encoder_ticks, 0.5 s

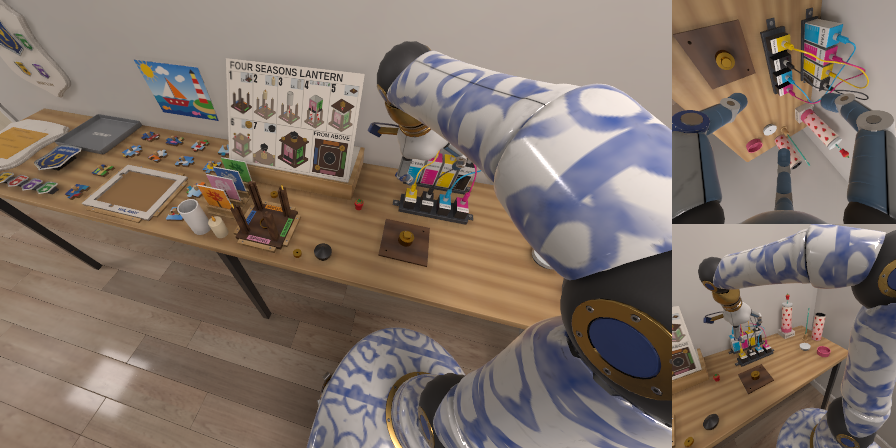R joints -26 0 3 100 -34 68 80, 489 95 280, 46 -33 -83, 61 -55 56, 92, tips 0 -54 147, 47 27 147, -47 27 147. Torso joints 412. Base. Camera 12 171 629, 59 16 -79, 27 -96 0
1752,2048,2087,3189,1665,2818,2960,92,0,-54,147,47,27,147,-47,27,147,412,0,0,2048

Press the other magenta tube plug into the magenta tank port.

done
